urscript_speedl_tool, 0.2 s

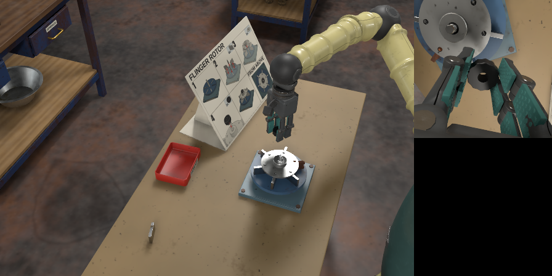R 200 1043 1088, 0 100 -1, -54 1 84, 34. Base. Camera 2030, -1 70 71, 100 2 0

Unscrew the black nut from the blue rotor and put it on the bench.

speedl(in_tool([-0.091, 0.156, 0.085, 0.02, 0.00, 0.15]), a=5)
rq_move(188)
set_base([0.000, 0.000, 0.00])
